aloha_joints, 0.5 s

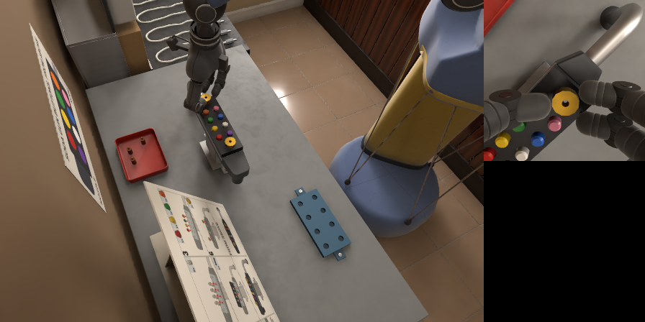R joints -7 137 -27 110 -42 30 -60, 511 -756 159, -1 -4 -100, -100 7 1, 22, tips 0 -23 159, 15 22 161, -15 22 160. Torso joints 581. Base. Camera 992 -527 769, -49 -12 -86, -34 94 6
[-0.125, 2.395, -0.477, 1.920, -0.730, 0.532, -1.053, 0.15, 0.000, -0.023, 0.159, 0.015, 0.022, 0.161, -0.015, 0.022, 0.160, 0.581, 0.000, 0.000, 0.000]

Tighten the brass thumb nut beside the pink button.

[-0.203, 2.514, -0.569, 1.933, -0.507, 0.570, -2.035, 0.15, 0.000, -0.023, 0.159, 0.015, 0.022, 0.160, -0.015, 0.022, 0.160, 0.580, 0.000, 0.000, 0.000]
